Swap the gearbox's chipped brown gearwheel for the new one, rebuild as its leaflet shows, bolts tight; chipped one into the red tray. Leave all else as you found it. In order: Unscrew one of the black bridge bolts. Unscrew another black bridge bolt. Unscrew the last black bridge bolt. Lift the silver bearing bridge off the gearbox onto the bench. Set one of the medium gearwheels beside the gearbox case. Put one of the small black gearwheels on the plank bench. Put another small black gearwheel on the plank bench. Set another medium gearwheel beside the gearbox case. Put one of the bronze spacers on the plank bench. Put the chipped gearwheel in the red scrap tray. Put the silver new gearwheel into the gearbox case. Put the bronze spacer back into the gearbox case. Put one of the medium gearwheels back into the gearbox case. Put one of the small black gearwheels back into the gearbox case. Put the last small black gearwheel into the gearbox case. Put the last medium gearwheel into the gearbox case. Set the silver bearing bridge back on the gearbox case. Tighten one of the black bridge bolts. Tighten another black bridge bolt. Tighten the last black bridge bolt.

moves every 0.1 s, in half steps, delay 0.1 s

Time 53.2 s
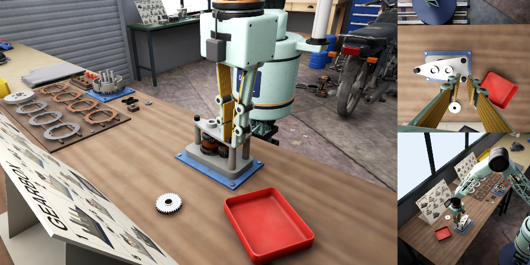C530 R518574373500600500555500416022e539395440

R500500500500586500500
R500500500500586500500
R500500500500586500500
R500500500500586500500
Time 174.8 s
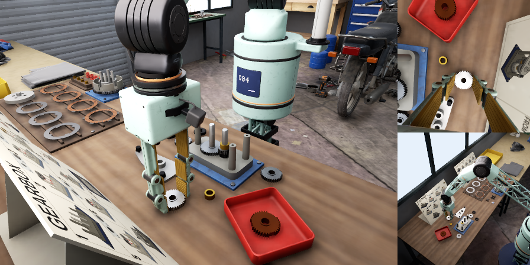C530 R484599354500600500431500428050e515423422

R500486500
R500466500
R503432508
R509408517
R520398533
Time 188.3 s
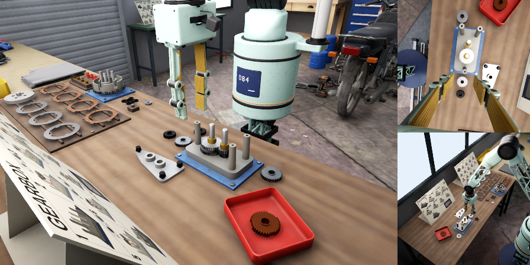C530 R493573407501600499431500428061e523385458

R467590532
R483584519
R491566510
R498536502
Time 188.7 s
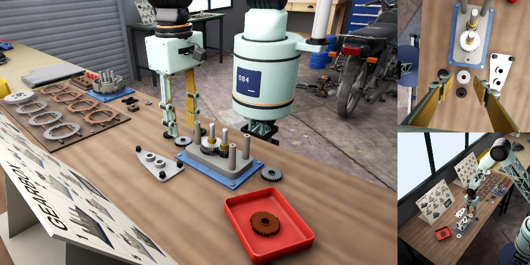C530 R487590413501600500431501428061e511395452

hold
hold
R500500500
R500504500
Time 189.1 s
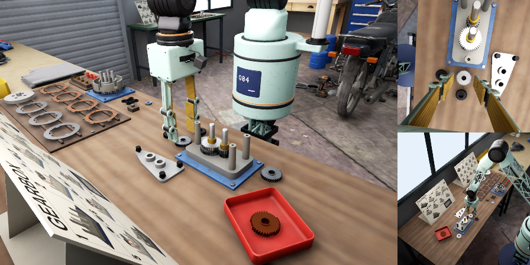C530 R487593413500600500431500428061e509398449

R500510500
R500518500
R500526498
R500528498
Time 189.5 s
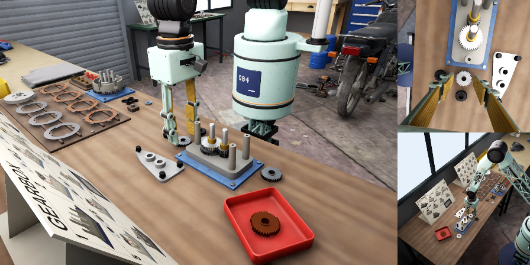C530 R487596413500600500431500428061e509400447

R500520500
hold
hold
R500498500498500500460
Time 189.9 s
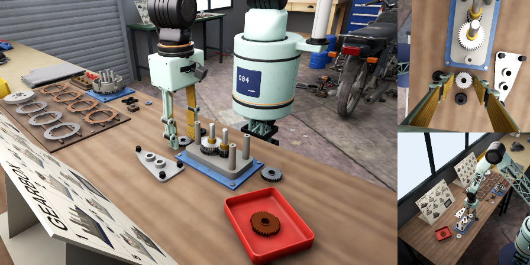C530 R487599413500600500431500428061e507403445

R500500500500500500460
R500500500500500500460
R500500500500500500460
R500500500500500500460
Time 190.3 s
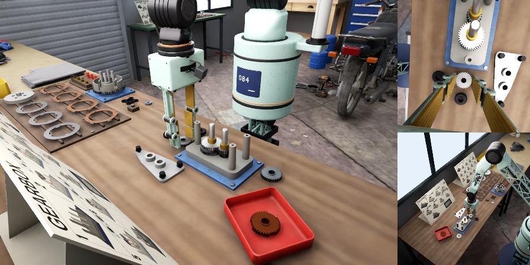C530 R487599413500600500431500428046e507403445

R500500500500500500490
R500500500500500500490
R500500500500500500490
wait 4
R500484500
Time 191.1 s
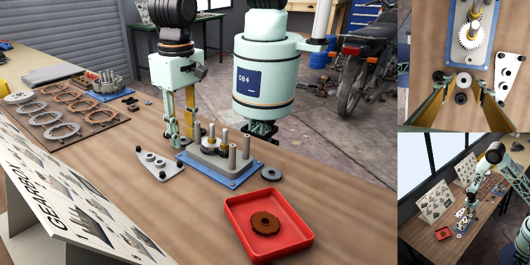C530 R487599413500600500431500428046e507403445

R500466500
R504432497
R507408493
R516392485
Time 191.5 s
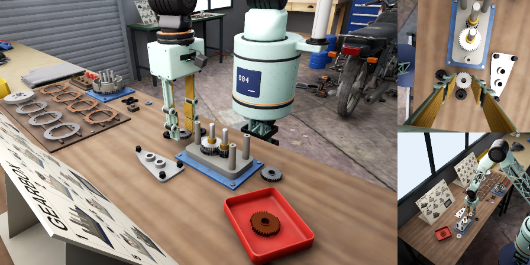C530 R487590413500600499431499428046e510398449

R526396473
R545414456
R561432441
R572466429
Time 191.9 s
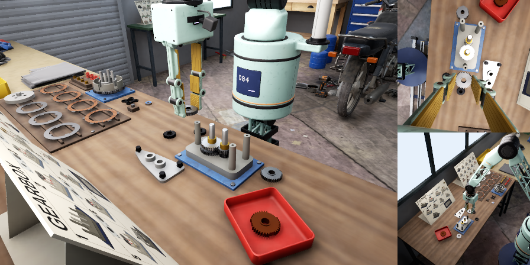C530 R494570406499600500430499428046e522385459

R572492429
R554520447
R534530470
R514524488
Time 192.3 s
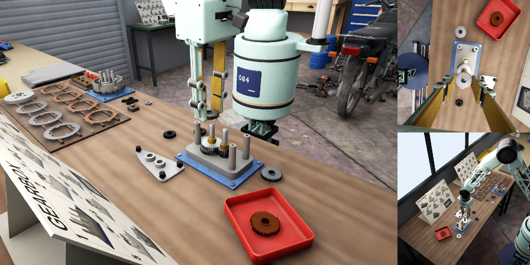C530 R507569394499600502431500428046e532385454

hold
R498500500
hold
hold
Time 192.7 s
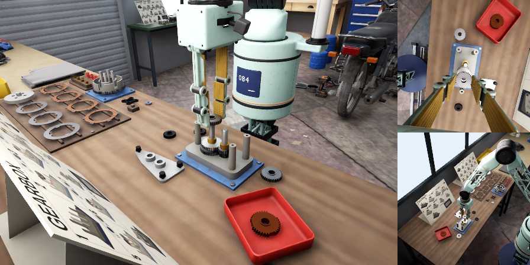C530 R507571393500600500431500428046e532387452

hold
R502504500
R502508500
R500510500
R500510500
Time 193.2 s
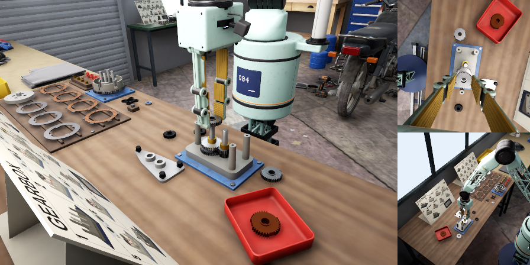C530 R508572393500600500431500428046e531387451

R500510500
R500514500
R500526500
R500538500
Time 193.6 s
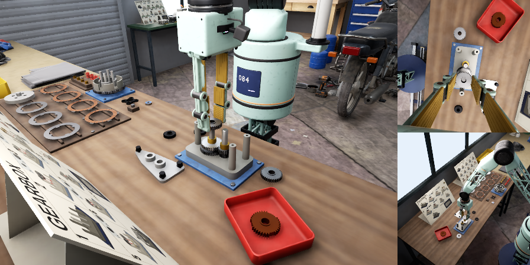C530 R507574393500600500431500428046e531389449

R500540500
R500534500
R500518500
hold
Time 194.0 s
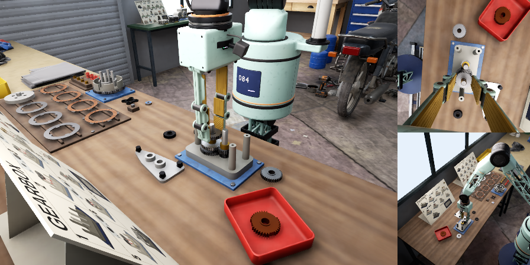C530 R507582393500600500431500428046e529394444

hold
hold
R500502500500500500513
hold
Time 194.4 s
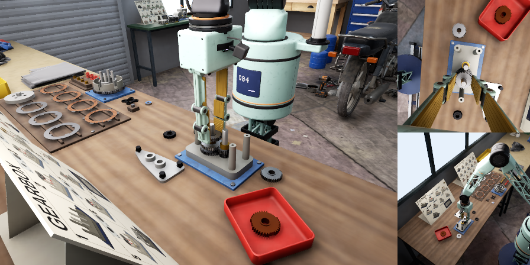C530 R507583393500600500431500428046e528394444

hold
hold
R500498500
R500484500
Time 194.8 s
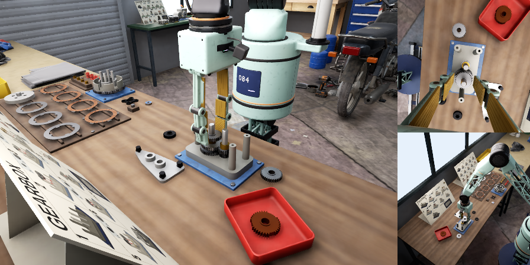C530 R507583393500600500431500428059e528394444

R500466500500500500490
R500446502
R499438504
R495444521
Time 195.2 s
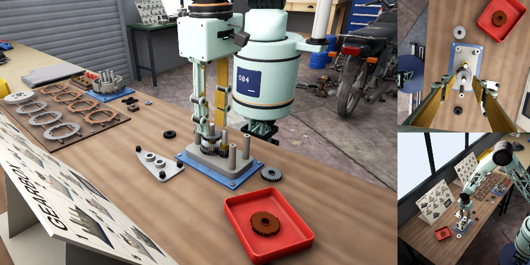C530 R507575393500600499431500428049e530390448

R489456546
R480480578
R474502602
R473532606
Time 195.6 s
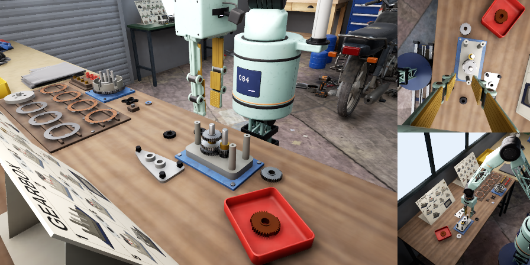C530 R505568405500600499431499428049e531382458

R476556599
R481582580
R487596559
R493592534
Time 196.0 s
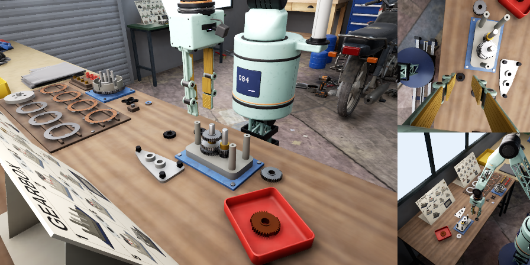C530 R500580424501600499430500428049e522384461

R497574517
R499540506
hold
hold
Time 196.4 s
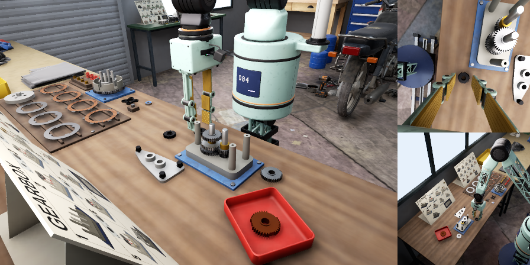C530 R500593427501600500431500428049e514394451

R500500500
hold
hold
R500508500
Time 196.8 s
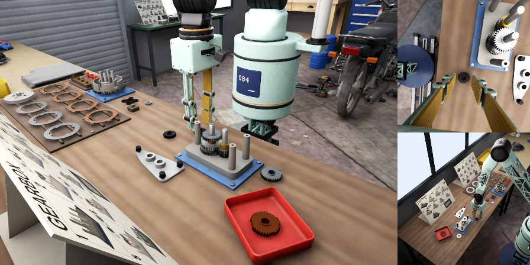C530 R500593427500600500431500428049e514394451

R500518500
R500530500
R500532500
R500520500
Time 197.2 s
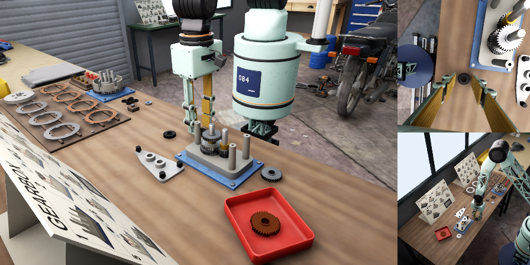C530 R500597427500600500431500428049e513397449

hold
hold
R498500500500500500460
R500502500500500500460
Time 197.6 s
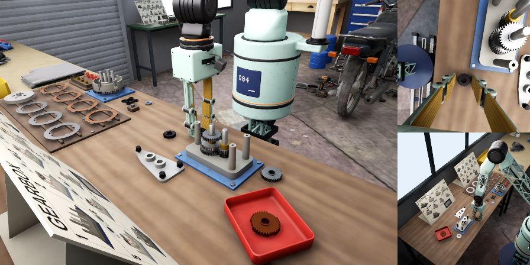C530 R500599427500600500431500428049e512399447

R500500500500500500460
hold
R500500500500500500461
R500500500
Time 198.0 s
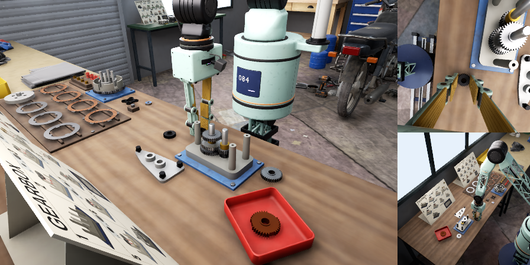C530 R500599427500600500431500428034e511399447

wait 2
R500484500
R500464498
R503434493
R506414485
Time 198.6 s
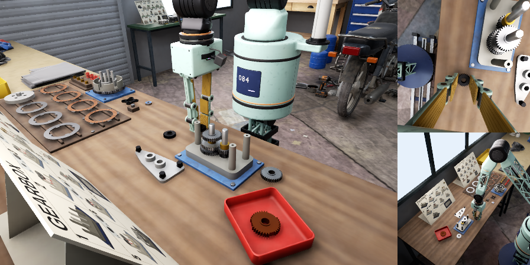C530 R500594427500600500431500428034e513396449

R513404469
R520408448
R527422429
R533438416
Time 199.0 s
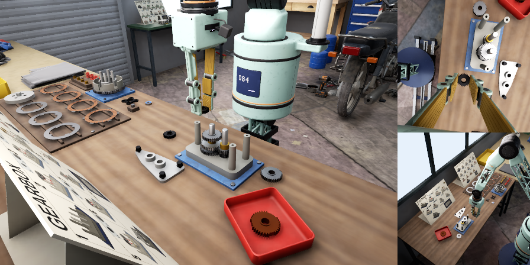C530 R503575419500600500430500428034e524384460

R537456403
R540472398
R540490396
R539506402
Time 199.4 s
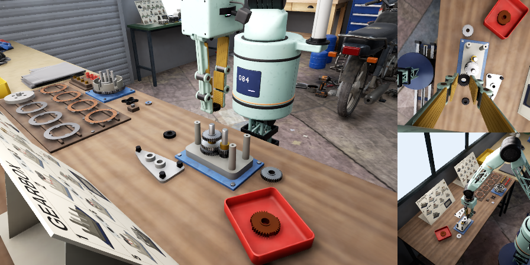C530 R510567400499600502430501428034e533382458

R528522424
R519530452
R508522476
hold
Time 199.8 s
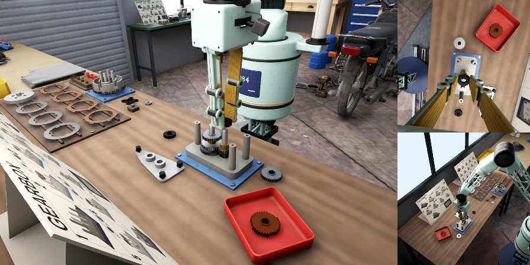C530 R515571386500600502430501428034e537388448

R502500500
hold
R500502500
R500504500
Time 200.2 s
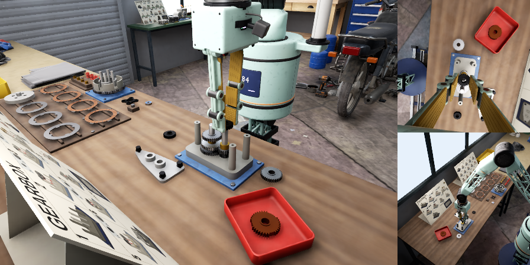C530 R515571386500600500431500428034e536388448

R500508500
R500510500
R500510500
R500510500
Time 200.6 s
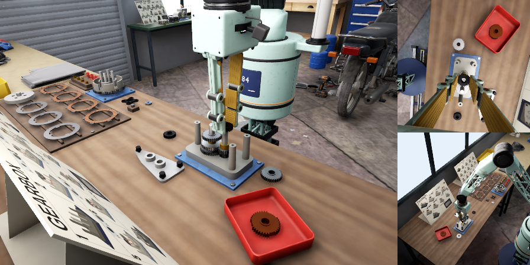C530 R515573386500600500431500428034e536389447

R500514500
R500528500
R500540500
R500542500
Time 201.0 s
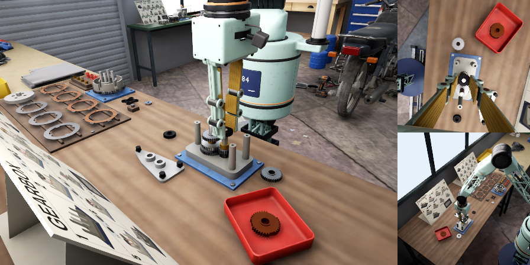C530 R515577386500600500431500428034e535391445

R500532500
R500518500
hold
R500502500
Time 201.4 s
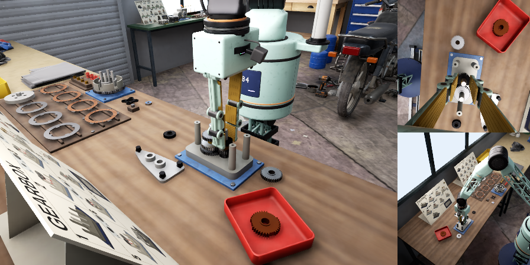C530 R515583386500600500431500428034e534395440

hold
R500502500500500500513
hold
hold
hold
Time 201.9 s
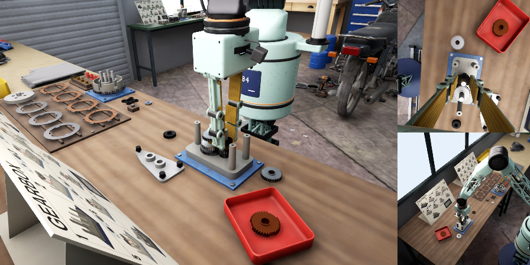C530 R515583386500600500431500428041e534395440

hold
hold
R500498500
R500484500
R500466500
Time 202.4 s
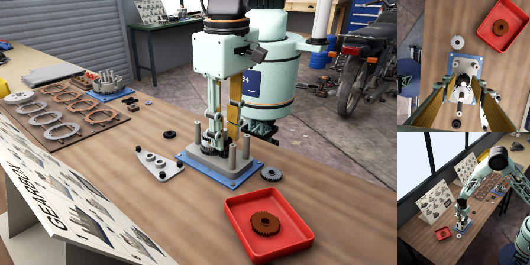C530 R515583386500600500431500428047e534395440

R500446502
R499440504
R484444515
R466458530
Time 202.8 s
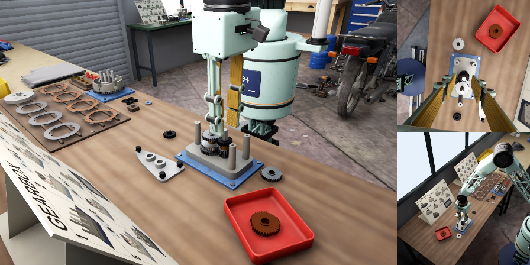C530 R515572387500600499431500428047e536389447

R446474551
R430488568
R423500573
R421510574
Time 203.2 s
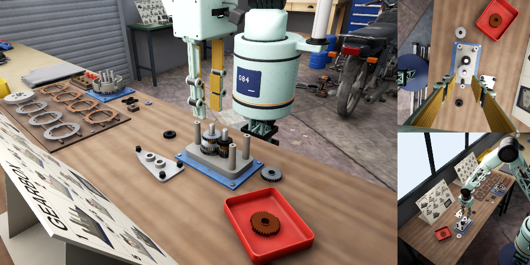C530 R503567398501600499431500428047e531384456

R423520573
R425530573
R428544569
R435558563
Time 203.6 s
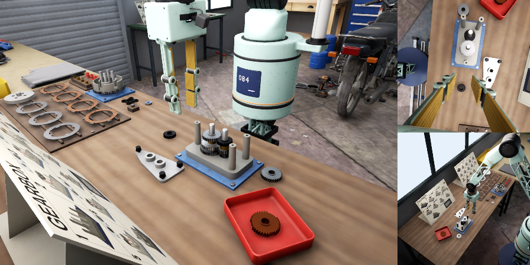C530 R488572413501600499431500428047e519384462

R446574553
R456582542
R472580527
R488564514
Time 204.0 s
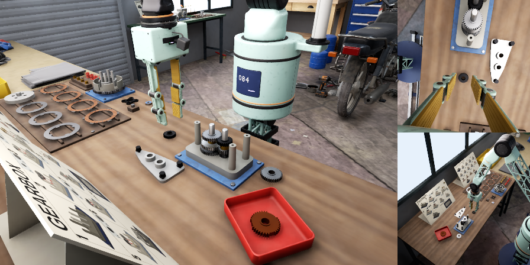C530 R477587423502600499431501428047e505392460

R497538505
hold
hold
hold
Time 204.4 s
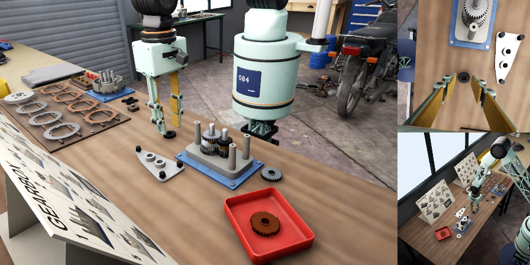C530 R476593424501600500431500428047e500398456

R500510500
R500518500
R500528498
R500530500
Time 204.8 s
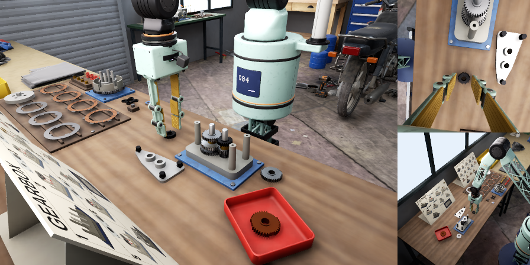C530 R476596424500600500431500428047e500399455

R500522500
hold
hold
R500498500500500500460
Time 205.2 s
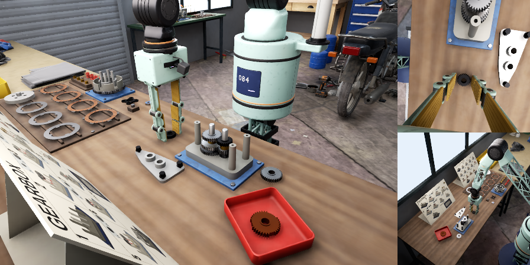C530 R476599424500600500431500428047e498402452

R500500500500500500460
R500500500500500500460
hold
R500500500500500500464
hold
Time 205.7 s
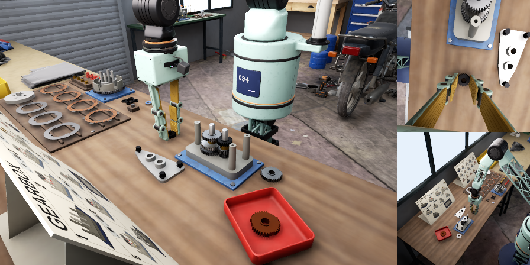C530 R476599424500600500431500428034e498402452

hold
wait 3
R500484500
R502464500
R505434495
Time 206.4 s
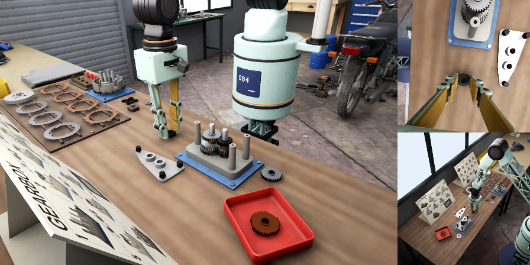C530 R476597424500600500431500428033e498402453

R512412488
R526404475502502500500
R540408461
R554424447
